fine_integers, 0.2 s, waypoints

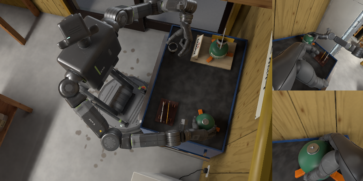R 658 -10 50, 0 77 -64, 100 3 3, 93, tips 20 -8 123, 22 99 125, 5 99 125, -12 97 121, -27 92 108. L 350 233 220, -31 -83 -46, -93 37 -3, 79, tips 15 0 125, 23 -94 126, 6 -94 125, -10 -40 66, -21 -39 60. Base. Camera 624 -323 1424, -26 21 -94, 86 50 -13
65813,-1003,5015,-16648,-17455,-8146,9257,2015,-834,12322,2247,9924,12468,472,9922,12508,-1183,9721,12147,-2730,9237,10805,35036,23328,21980,11888,-17782,7570,7887,1503,19,12465,2347,-9377,12556,582,-9358,12530,-997,-4021,6629,-2149,-3937,5970,0,0,0

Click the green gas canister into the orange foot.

65750,-925,4713,-16740,-17361,-7928,7762,1696,3383,12379,2067,7204,12601,406,8521,12458,-1216,9135,12209,-2771,9398,10717,33916,26621,18584,11659,-19402,6336,7870,1523,-38,12432,2367,-9323,12528,584,-9376,12530,-999,-4024,6644,-2104,-3959,5985,8,-3,-3
